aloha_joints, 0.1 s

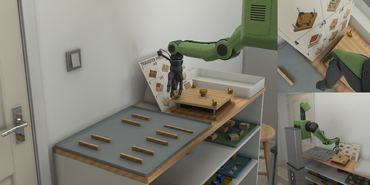R joints 41 -2 48 -89 71, 601 -111 117, -21 58 -79, 28 -74 -62, 42, tips 15 8 124, 21 89 127, 6 40 64, -14 94 121. Torso joints 910. Base. Camera -665 1393 766, 67 -67 -31, -72 -70 -2
[0.718, -0.029, 0.845, -1.561, 1.237, 0.43, 0.015, 0.008, 0.124, 0.021, 0.089, 0.127, 0.006, 0.040, 0.064, -0.014, 0.094, 0.121, 0.910, 0.000, 0.000, 0.000]

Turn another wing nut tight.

[0.709, -0.030, 0.859, -1.566, 1.272, 0.49, 0.015, 0.008, 0.124, 0.013, 0.099, 0.123, 0.005, 0.040, 0.064, -0.007, 0.077, 0.121, 0.910, 0.000, 0.000, 0.000]
